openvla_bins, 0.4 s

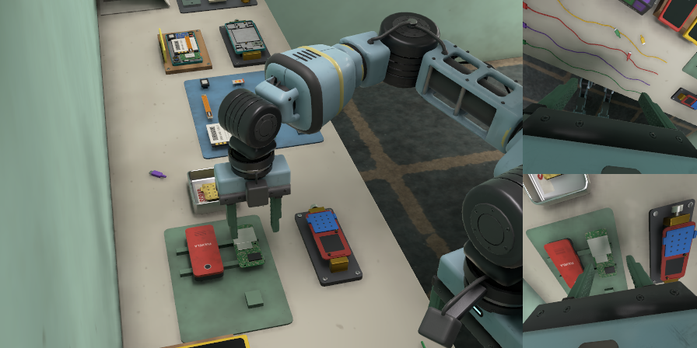R -11 86 1096, 3 80 60, 98 -15 16, 58. L 209 193 656, 2 78 62, -42 -56 71, 110. Camera 805, -2 -78 -62

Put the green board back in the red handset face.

120 137 131 127 128 128 133 128 128 128 128 128 128 255
